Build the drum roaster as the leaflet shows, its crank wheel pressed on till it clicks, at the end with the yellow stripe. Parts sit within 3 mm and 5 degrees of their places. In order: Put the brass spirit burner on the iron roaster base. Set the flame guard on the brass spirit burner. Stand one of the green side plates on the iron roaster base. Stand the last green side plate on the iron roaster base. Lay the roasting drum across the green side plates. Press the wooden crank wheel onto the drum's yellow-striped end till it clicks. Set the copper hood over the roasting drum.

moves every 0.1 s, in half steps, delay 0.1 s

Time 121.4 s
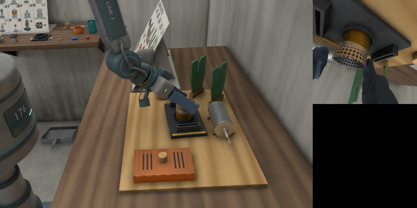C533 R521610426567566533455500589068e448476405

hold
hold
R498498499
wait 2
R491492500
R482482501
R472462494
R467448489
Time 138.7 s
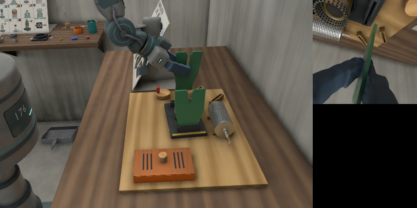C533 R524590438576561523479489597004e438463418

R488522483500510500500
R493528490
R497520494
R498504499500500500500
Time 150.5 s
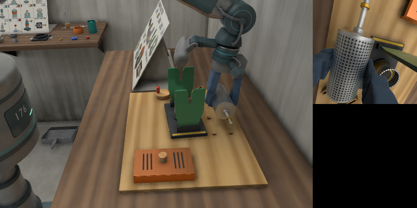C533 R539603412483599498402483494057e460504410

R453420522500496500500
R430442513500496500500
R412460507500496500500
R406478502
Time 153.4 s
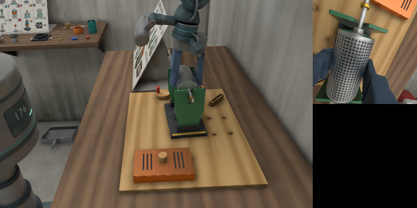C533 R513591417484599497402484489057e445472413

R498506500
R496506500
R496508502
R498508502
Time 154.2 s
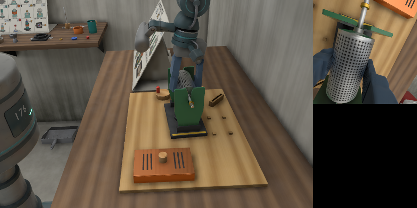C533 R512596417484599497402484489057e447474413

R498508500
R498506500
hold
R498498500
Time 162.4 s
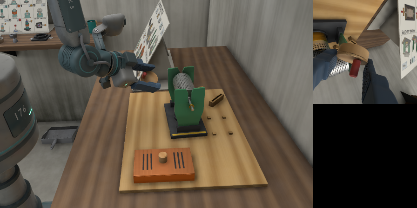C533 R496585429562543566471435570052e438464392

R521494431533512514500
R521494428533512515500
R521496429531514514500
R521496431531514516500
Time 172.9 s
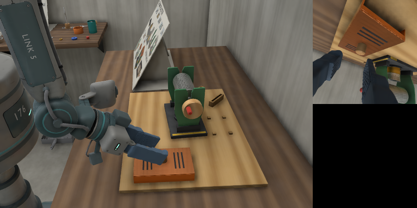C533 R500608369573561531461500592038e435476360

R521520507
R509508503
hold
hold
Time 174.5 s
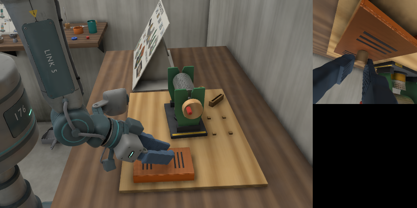C533 R505613370573561531461500592021e439482361

R499454504500502500500
R502426509500510500500
R504410516500518500500
R508410516498528500500
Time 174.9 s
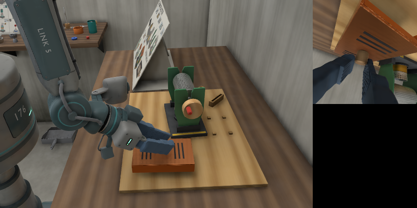C533 R506603371575561527466500594021e436474365

R509422516498534498500
R507432514500538498500
R506436511500538500500
R505436512500538500500
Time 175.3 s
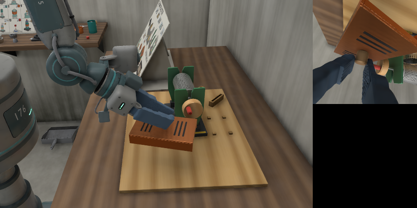C533 R508587374579560508491500600021e430459378

R504436514500538500500
R505440514500538498500
R505442515500536498500
R506448517500534500500
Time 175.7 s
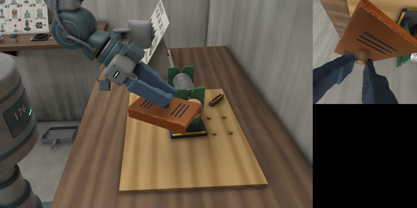C533 R509575377579560486518500598021e422449392

R506454519500532500500
R506460521500528500500
R508462523499526498500
R510466524499526498500
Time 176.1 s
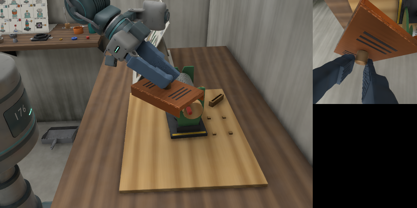C533 R511566381573561469539499592021e417445403

R508470527500528500500
R510474532500530500500
R512478537500530500500
R515486544500532500500
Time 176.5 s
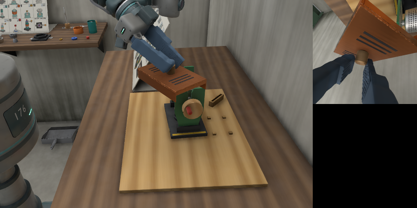C533 R514560387566561455557499582021e416444411

R515492549500536500500
R517498552500538500500
R517502556500538500500
R519506563501538499500
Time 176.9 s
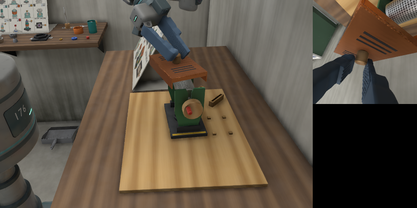C533 R518559398552561440576500565021e421449420

R523514571501536498500
R523528569500526500500
R520540559500514500500
R513542536499506497500
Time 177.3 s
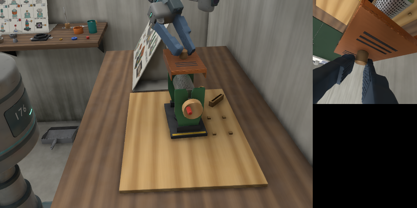C533 R523564412536561430589500546021e431460432

R505536515
R499520502
hold
R497498497
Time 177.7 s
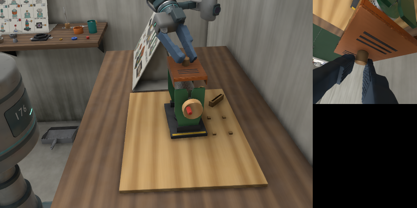C533 R524571416536560429590499544021e436467436

hold
hold
R498496499
R497496497
R498496495
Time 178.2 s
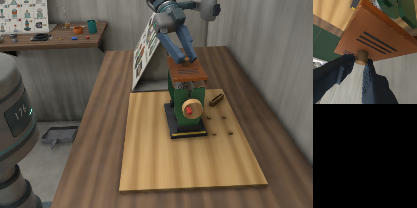C533 R524571416536561429590499544021e436467436

hold
hold
hold
R498498499499500502500
R497502503497500501500
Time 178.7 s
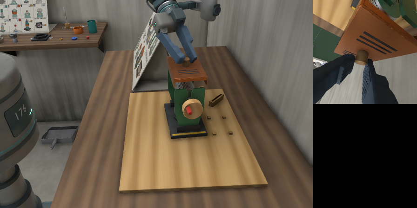C533 R525571415536561429590499544021e436467436

R497504505496500500500
R497504505496500500500
R498506503496500499500
R497508503
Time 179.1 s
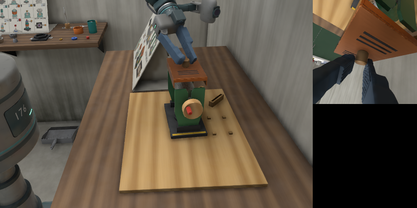C533 R524572417536559428590500544021e437469438

R497508503497500500500
R497506502497500500500
R497506499
R497508497
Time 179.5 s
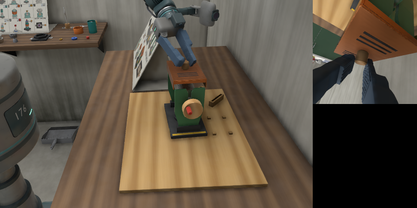C533 R524575418536557426590501544021e438471439

R497508497
R498506494
R500502490
R499498486500500500500
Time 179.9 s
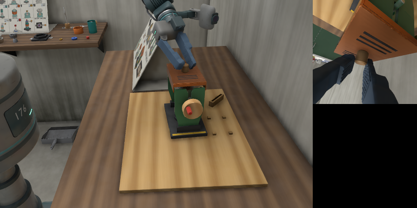C533 R524577417536557426590501544021e439472439

R497498486
R498498488
R498500490502500500500
R499500494504500501500
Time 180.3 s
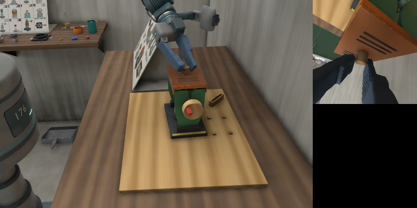C533 R525577415536557426590501544021e439472438

R497502499507500501500
R497504502507500500500
R496506504506500500500
R498504503
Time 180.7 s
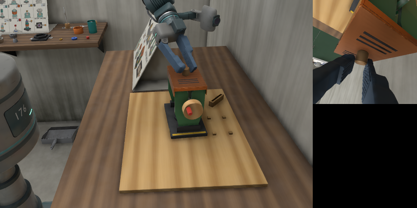C533 R525578415536560428590500544021e439471437

hold
R498498499
hold
hold
hold
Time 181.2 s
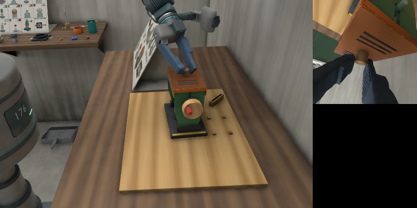C533 R525580416535561429590500544021e439472437

R497498498500500500513
hold
hold
hold
hold
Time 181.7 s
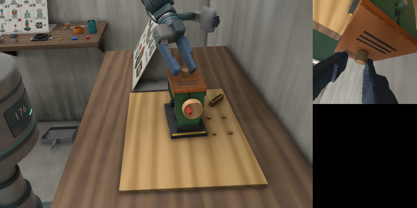C533 R524580416535561429590500544034e439472438

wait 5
R498490503500500500536
R496482514
R490462527
R482450538502500501500
R473452549506500502500
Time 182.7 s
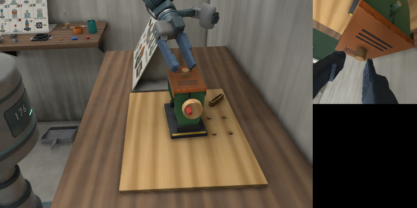C533 R524576419535561429590500544048e438470439

R465468558510500503500
R460488567513500505500
R456504572514500507500
R462514560513500506500
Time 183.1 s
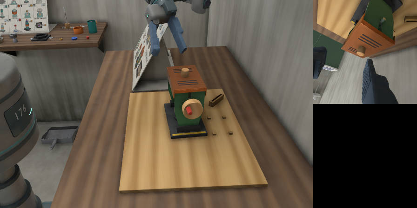C533 R517570431534566433589499545070e431464442

R474516539509502504500
R488512516505502503500
hold
hold
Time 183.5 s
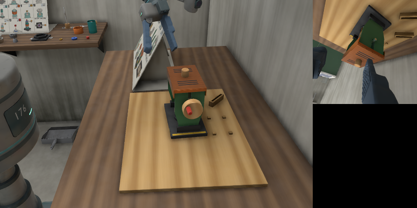C533 R512573441532571437590499544070e429464446

hold
R486478497
R473456496
R458430495
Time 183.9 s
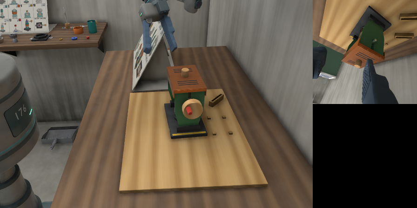C533 R511572441531571437590499544070e428463445

R451418496
R457426497
R469448496
R484474497499500502500
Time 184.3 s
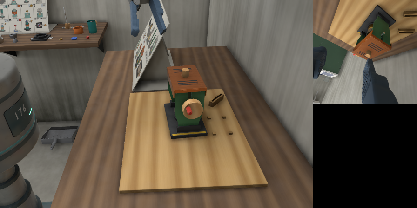C533 R503557440532571438590499544070e418452441

hold
hold
hold
hold
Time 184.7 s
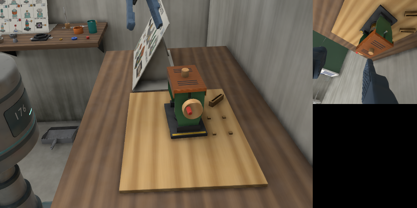C533 R501554440531571438590500545070e416451441

hold
hold
hold
hold
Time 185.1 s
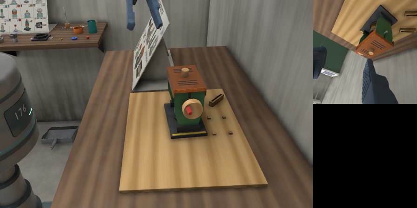C533 R501554440531571437590500544070e416451441

hold
hold
hold
hold
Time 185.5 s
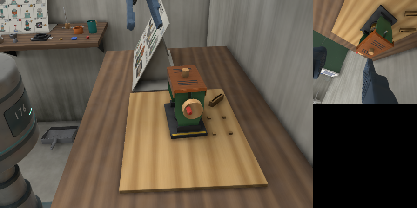C533 R501554440531571437590500544070e416451441

done
